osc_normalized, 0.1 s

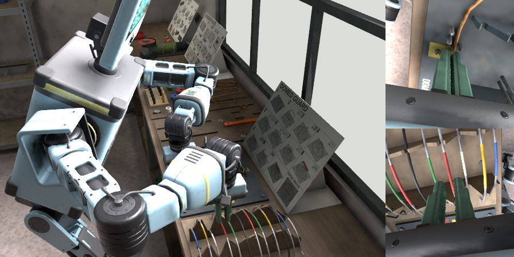R 460 -270 124, 1 0 -100, -95 -31 -1, 13. L 313 20 27, 0 -2 -100, 95 31 -1, 2. Base. Camera 464 -1029 868, -8 85 -52, 100 8 -4

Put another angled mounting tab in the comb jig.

[-0.005, 0.002, -0.050, -0.008, 0.019, -0.002, 0.77, 0.000, 0.000, 0.000, 0.000, 0.000, 0.000, 1.00, 0.000, 0.000, 0.000]
